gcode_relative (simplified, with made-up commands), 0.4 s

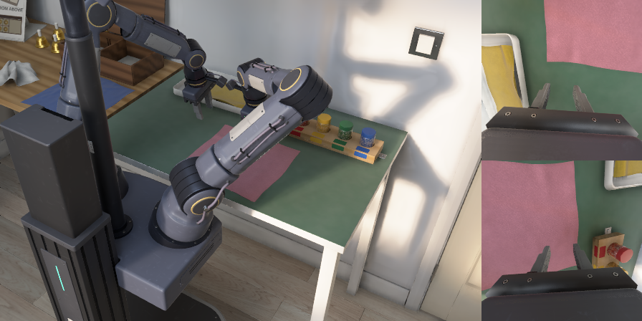R 447 -169 82, 26 -1 -97, 96 -3 26, 45. L 453 36 81, 25 0 -97, -97 3 -25, 45. Base. Camera -648 -713 912, 69 38 -61, 50 -87 2

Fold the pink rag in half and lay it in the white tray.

T1 G91 G1 X-54.7 Y-59.7 Z4.3 A-0.1 B10.9 C-0.6 S45.0
T2 G91 G1 X-53.4 Y-58.9 Z5.1 A0.3 B10.7 C-0.5 S45.3
